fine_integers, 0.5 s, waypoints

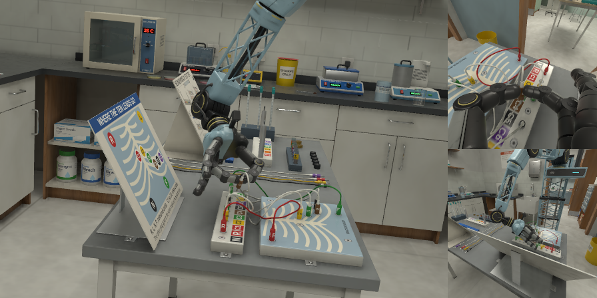R 660 -129 909, -21 86 -47, 97 24 2, 3, tips 0 -15 158, 30 96 175, 0 11 161, -30 102 174. Camera 908 1138 1298, -15 -96 -24, -99 13 9
65961,-12851,90878,-13294,-17177,-8126,256,0,-1512,15822,3034,9568,17544,0,1073,16108,-3034,10224,17382

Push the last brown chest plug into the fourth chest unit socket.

67726,-11514,89906,-13260,-16932,-8337,0,0,137,14668,3034,9616,17514,0,-1552,14246,-3034,10820,17009
